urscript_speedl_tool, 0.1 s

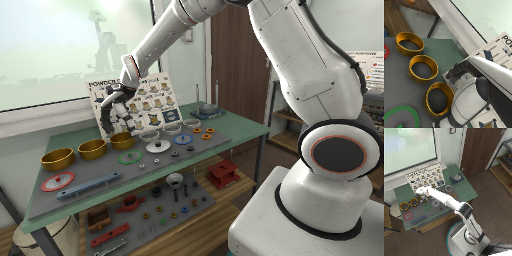R -324 312 667, 1 100 0, -89 1 45, 114, tips 21 -1 176, 34 134 178, 9 134 178, -14 57 94, -30 55 84. Base. Camera 392, -2 43 90, 100 6 0

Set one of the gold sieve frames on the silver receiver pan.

speedl(in_tool([-0.006, -0.001, 0.001, 0.00, 0.00, 0.00]), a=5)
rq_move(43)
set_thumb([0.000, 0.000, 0.000])
set_index([0.000, 0.000, 0.000])
set_middle([0.000, 0.000, 0.000])
set_ring([0.000, 0.000, 0.000])
set_little([0.000, 0.000, 0.000])
set_base([0.000, 0.000, 0.00])
